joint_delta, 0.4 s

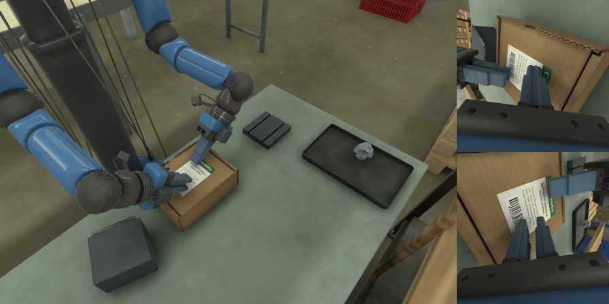R joints -3 10 84 48 -89 6, 499 -28 912, 2 75 -66, 2 66 75, 14. L joints 0 5 89 48 -94 2, 463 48 905, -2 -74 -67, 2 67 -74, 0. Torso joints 765. Base. Camera 845 -214 1476, -45 45 -77, 73 69 -2

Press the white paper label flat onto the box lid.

R500499504499499502501 L501500503501497502501 B500500500
